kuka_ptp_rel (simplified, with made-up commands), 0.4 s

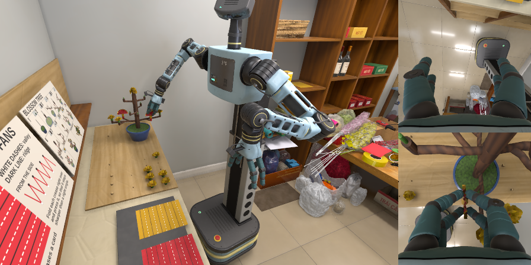R joints 55 108 -98 124 45 -31 143, 342 -466 212, 44 -9 -89, -16 -99 2, 1, tips 19 -9 131, 19 9 132, -19 10 131, -19 -8 131. L joints -38 43 40 139 59 -110 102, 259 397 286, 0 0 -100, 0 -100 0, 112, tips 19 66 131, 19 -66 131, -19 -66 131, -19 66 131. Torso joints 850. Base. Camera 692 820 751, -44 -77 -47, -87 49 2

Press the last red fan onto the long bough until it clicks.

R: PTP_REL {A1 0.02, A2 0.05, A3 -0.04, A4 0.07, A5 -0.08, A6 0.00, A7 0.06}
R: GRIP(17.0)
R: SET_thumb({thumb_x 0.0, thumb_y -22.2, thumb_z 5.8})
R: SET_index({index_x 0.0, index_y 30.9, index_z 10.6})
R: SET_middle({middle_x 0.0, middle_y 26.2, middle_z 8.5})
R: SET_ring({ring_x 0.0, ring_y -27.7, ring_z 9.9})
L: PTP_REL {A1 -0.07, A2 -0.07, A3 0.08, A4 0.02, A5 -0.01, A6 0.02, A7 -0.08}
